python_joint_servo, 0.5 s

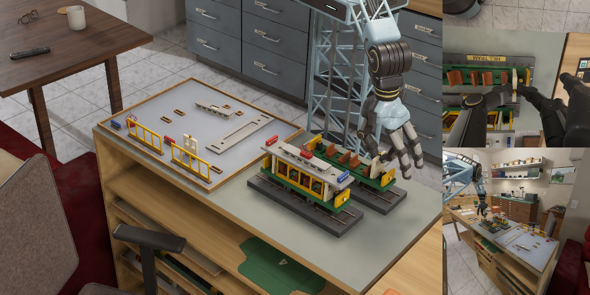R joints -46 64 24 58 -22 60 -34, 535 753 1001, -2 5 -100, -20 98 5, 2, tips 0 -17 175, 30 94 176, 0 8 177, -30 95 176. Torso joints 632. Camera 1609 1631 1957, -45 -69 -57, -83 56 -2
arm.servo_j([-0.802, 1.115, 0.423, 1.015, -0.388, 1.050, -0.589])
arm.gripper.move(0.002)
arm.move_thumb(0.000, -0.017, 0.175)
arm.move_index(0.030, 0.094, 0.176)
arm.move_middle(0.000, 0.008, 0.177)
arm.move_ring(-0.030, 0.095, 0.176)
torso.move(0.632)

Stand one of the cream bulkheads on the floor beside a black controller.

arm.servo_j([-0.803, 1.127, 0.420, 1.014, -0.390, 1.039, -0.590])
arm.gripper.move(0.000)
arm.move_thumb(0.000, -0.005, 0.170)
arm.move_index(0.030, 0.095, 0.176)
arm.move_middle(0.000, -0.012, 0.167)
